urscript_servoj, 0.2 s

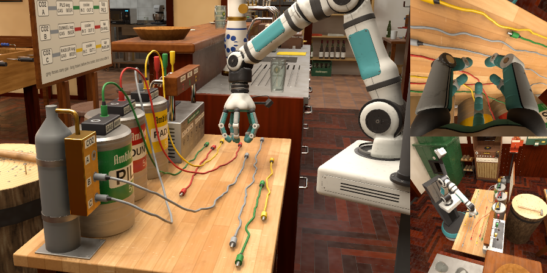R joints 1 15 112 13 62 -83, 505 46 115, -13 20 -97, 27 95 16, 49, tips 0 -33 147, 31 -10 146, 19 27 147, -19 26 146, -31 -10 146. Torso joints 513. Base. Camera -281 1355 547, 56 -79 -27, -82 -58 0
servoj([0.0115, 0.2613, 1.9497, 0.2321, 1.0748, -1.4406])
rq_move(176)
set_thumb([0.000, -0.033, 0.147])
set_index([0.031, -0.010, 0.146])
set_middle([0.019, 0.027, 0.147])
set_ring([-0.019, 0.026, 0.146])
set_little([-0.031, -0.010, 0.146])
set_torso([0.513])
set_base([0.000, 0.000, 0.0000])

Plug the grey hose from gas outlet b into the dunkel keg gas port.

servoj([0.0265, 0.2705, 1.9418, 0.1630, 1.0505, -1.5328])
set_base([0.000, 0.000, -0.0001])
